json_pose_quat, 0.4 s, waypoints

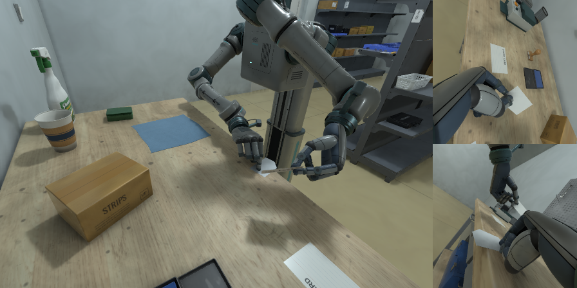R 393 348 6, 17 61 -77, 22 74 64, 0, tips 22 45 80, 18 50 119, 6 36 87, -9 31 78, -19 32 71. L 422 485 114, 90 -34 -28, -12 -80 59, 0, tips 22 -49 119, 21 -59 122, 6 -36 86, -9 -31 78, -20 -32 71. Camera 754 708 383, -45 -73 -52, -86 51 3
{"right": {"position": [0.393, 0.348, 0.006], "rotation": [0.042, 0.135, 0.931, 0.336], "gripper": 0.000, "thumb": [0.022, 0.045, 0.080], "index": [0.018, 0.050, 0.119], "middle": [0.006, 0.036, 0.087], "ring": [-0.009, 0.031, 0.078], "little": [-0.019, 0.032, 0.071]}, "left": {"position": [0.422, 0.485, 0.114], "rotation": [0.294, 0.791, 0.118, 0.523], "gripper": 0.000, "thumb": [0.022, -0.049, 0.119], "index": [0.021, -0.059, 0.122], "middle": [0.006, -0.036, 0.086], "ring": [-0.009, -0.031, 0.078], "little": [-0.020, -0.032, 0.071]}}

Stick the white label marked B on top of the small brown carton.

{"right": {"position": [0.393, 0.348, 0.004], "rotation": [0.042, 0.136, 0.932, 0.335], "thumb": [0.021, 0.045, 0.080], "index": [0.018, 0.046, 0.118], "middle": [0.006, 0.036, 0.088], "ring": [-0.009, 0.032, 0.078]}, "left": {"position": [0.455, 0.474, 0.131], "rotation": [0.198, 0.802, 0.013, 0.564], "thumb": [0.023, -0.055, 0.116], "index": [0.021, -0.051, 0.119], "little": [-0.019, -0.032, 0.071]}}
